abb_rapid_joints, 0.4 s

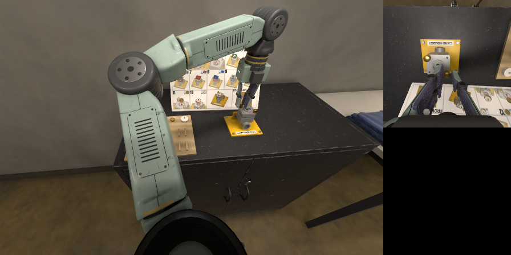R joints -26 116 78 90 64 101 -74, 684 -203 112, 0 1 -100, -9 100 1, 19. Torso joints 591. Camera 237 -1 423, 71 -1 -71, -2 -100 0
MoveAbsJ [-26.4,116.2,78.0,90.0,63.6,101.2,-74.1], vmax, fine, tool0;
g_MoveTo 19.2;
Set_torso [590.9];

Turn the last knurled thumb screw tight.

MoveAbsJ [-26.5,116.6,78.5,90.0,63.1,100.7,-123.6], vmax, fine, tool0;
